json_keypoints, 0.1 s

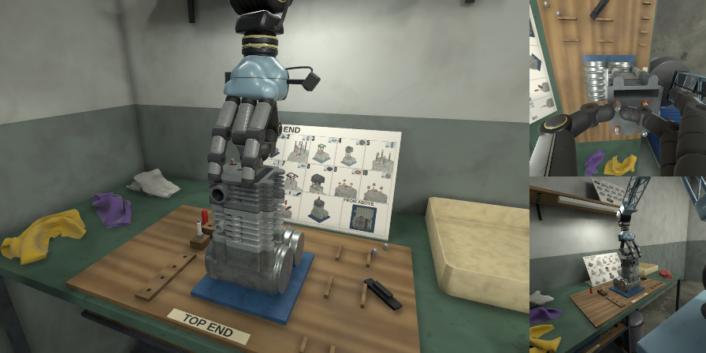R 655 -146 281, -8 -1 -100, -100 -6 8, 6, tips 0 -17 158, 30 94 176, 0 13 160, -30 94 177. Base. Camera 204 -407 442, 82 45 -35, 48 -88 -1
{"arm": {"points": [663.9, -145.4, 401.1, 667.8, -145.2, 280.5, 641.6, -146.8, 282.5], "thumb": [0.0, -16.9, 158.3], "index": [30.3, 93.9, 176.0], "middle": [0.0, 12.7, 159.7], "ring": [-30.3, 94.4, 176.6]}, "base": [0.0, 0.0, 0.000]}

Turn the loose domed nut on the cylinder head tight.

{"arm": {"points": [663.5, -143.1, 401.0, 669.9, -140.8, 280.1, 639.8, -151.5, 282.6], "thumb": [0.0, -19.9, 158.3], "index": [30.3, 97.9, 174.0], "middle": [0.0, 16.7, 160.7], "ring": [-30.3, 98.4, 174.6]}}
